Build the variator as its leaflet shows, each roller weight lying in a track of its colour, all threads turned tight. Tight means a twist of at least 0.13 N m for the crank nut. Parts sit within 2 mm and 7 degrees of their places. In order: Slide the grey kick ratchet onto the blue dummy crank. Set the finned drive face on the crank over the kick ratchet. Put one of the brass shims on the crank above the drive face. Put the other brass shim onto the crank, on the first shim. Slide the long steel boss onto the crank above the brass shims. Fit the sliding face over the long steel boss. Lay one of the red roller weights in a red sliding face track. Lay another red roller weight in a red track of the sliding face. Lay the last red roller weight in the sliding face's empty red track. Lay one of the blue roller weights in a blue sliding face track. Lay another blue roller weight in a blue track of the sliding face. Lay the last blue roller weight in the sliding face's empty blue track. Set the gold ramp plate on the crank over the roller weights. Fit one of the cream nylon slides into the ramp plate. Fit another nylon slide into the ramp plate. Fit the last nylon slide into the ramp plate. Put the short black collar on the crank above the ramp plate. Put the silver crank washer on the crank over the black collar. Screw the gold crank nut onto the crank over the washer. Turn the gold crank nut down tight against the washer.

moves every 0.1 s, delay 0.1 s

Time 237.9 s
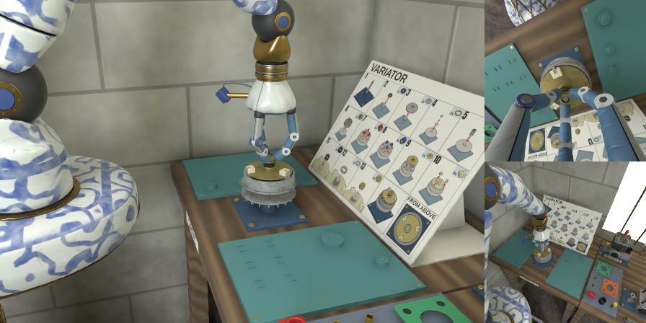C523 R512581453500600499566501575014t500486646i513507646m487508646e455466427

R501499501500552500500
R501499501500552500500m514491492
R500499500500553500500
R500499500500553500500
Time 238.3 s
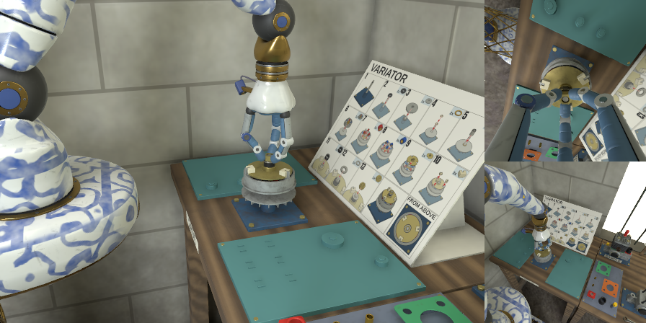C523 R512581453499600500599501517014t500486646i513507646m487508646e454466432

R500499500500552500500e493502515
R500499500500552500500
R500500500499553500500
R500500500499553500500
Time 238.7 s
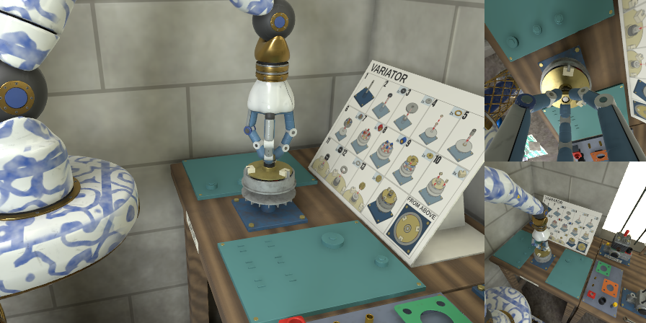C523 R513581454499600500582501443014t500486646i513508646m487508646e451467437

R500499500500553500500
R500499500500552500500
R500500500499552500500
R499500500499552500500
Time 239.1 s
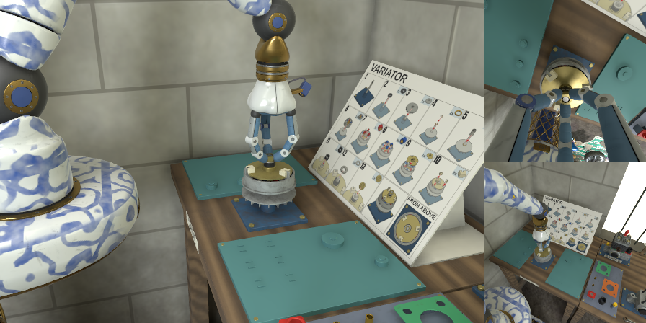C523 R513581454500600500518500402014t500486646i513508646m487508646e449468443

R499500500500550500500
R499500500500544500500
R499500500500531500500
R499500500500515500500
